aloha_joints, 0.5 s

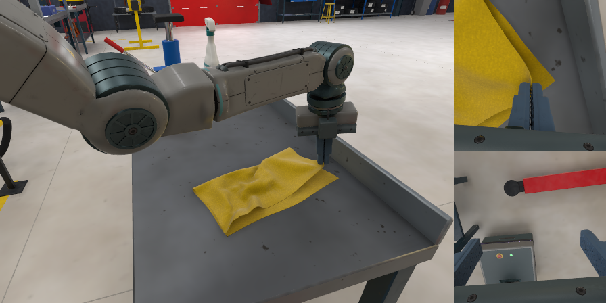R joints 48 0 68 0 -115 0, 724 -239 1085, 0 0 -100, 0 -100 0, 110. L joints 40 22 51 18 -85 52, 714 480 932, 15 0 -99, 90 -42 13, 2. Torso joints 920. Camera 369 53 1260, 24 82 -52, 96 -29 -1
[0.696, 0.376, 0.898, 0.318, -1.479, 0.907, 0.02, 0.831, -0.001, 1.185, -0.002, -2.015, 0.000, 1.00, 0.920]

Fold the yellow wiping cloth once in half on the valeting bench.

[0.810, 0.318, 0.644, 0.255, -1.333, 0.844, 0.02, 0.830, -0.001, 1.190, -0.002, -2.017, 0.000, 1.00, 0.920]
